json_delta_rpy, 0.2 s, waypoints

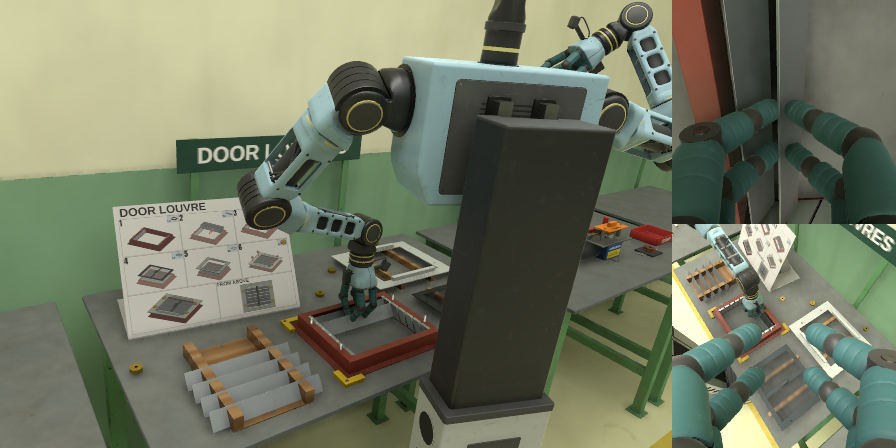R 325 -309 616, 20 73 -65, 96 -27 -1, 30, tips 19 -23 131, 19 23 131, -19 23 131, -19 -23 131. L 294 109 34, -5 -2 -100, -94 -33 5, 2, tips 19 8 131, 19 -10 132, -19 -10 132, -19 8 131. Base. Camera -759 504 685, 90 -27 -35, -26 -96 9

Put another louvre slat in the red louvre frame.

{"right": {"position": {"x": 0.7, "y": 0.7, "z": 0.1}, "rotation": {"roll": -0.1, "pitch": -0.1, "yaw": 0.0}, "thumb": {"thumb_x": 0.0, "thumb_y": -0.1, "thumb_z": 0.3}, "index": {"index_x": 0.0, "index_y": 0.5, "index_z": 0.5}, "middle": {"middle_x": 0.0, "middle_y": 0.5, "middle_z": 0.5}, "ring": {"ring_x": 0.0, "ring_y": -0.5, "ring_z": 0.5}}, "left": {"position": {"x": 0.0, "y": 0.0, "z": -2.0}, "rotation": {"roll": 0.1, "pitch": -0.7, "yaw": 0.1}, "grip": 0.08, "thumb": {"thumb_x": 0.0, "thumb_y": 2.8, "thumb_z": 0.0}, "index": {"index_x": 0.0, "index_y": -2.7, "index_z": -0.2}, "middle": {"middle_x": 0.0, "middle_y": -2.7, "middle_z": -0.2}, "ring": {"ring_x": 0.0, "ring_y": 2.8, "ring_z": -0.1}}, "base": {"forward": 0.5, "left": -0.4, "turn_left": -0.1}}
